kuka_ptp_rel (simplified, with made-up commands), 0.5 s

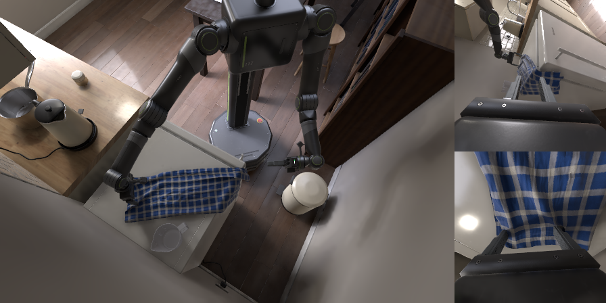R joints 34 53 25 45 -79 51, 471 -692 15, -1 0 -100, 100 -2 -1, 98. L joints 31 -3 50 79 -94 4, 508 -45 56, -26 -95 -16, -21 21 -95, 37. Torso joints 800. Camera 836 -354 1103, -38 11 -92, 25 97 1

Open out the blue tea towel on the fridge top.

R: PTP_REL {A1 2.02, A2 -0.38, A3 -3.00, A4 -1.11, A5 0.82, A6 -1.13}
R: GRIP(107.7)
